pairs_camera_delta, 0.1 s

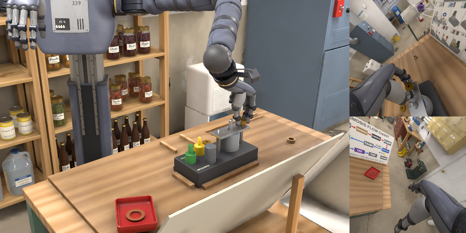R -341 -192 996, 0 92 40, 4 40 -92, 96, tips 15 -12 123, 21 106 124, 4 106 125, -13 107 122, -28 104 102. L 192 9 1152, 0 92 40, -71 28 -64, 18, tips 16 -30 124, 24 -62 126, 7 -63 125, -10 -40 63, -21 -39 57. Base. Camera 1445, 0 -92 -40

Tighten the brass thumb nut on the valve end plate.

R: position x=+0 y=+0 z=+0 rotation rx=-0.1 ry=+0.0 rz=+0.0 thumb thumb_x=+0 thumb_y=+0 thumb_z=+0 | L: position x=+0 y=+0 z=+1 rotation rx=-0.1 ry=+24.3 rz=+10.6 grip=-15 thumb thumb_x=+1 thumb_y=-17 thumb_z=-5 index index_x=-2 index_y=+10 index_z=-3 middle middle_x=+0 middle_y=+8 middle_z=-3 ring ring_x=+0 ring_y=+0 ring_z=-2 little little_x=+0 little_y=-1 little_z=-2 | base forward=+0 left=+0 turn_left=+0.0
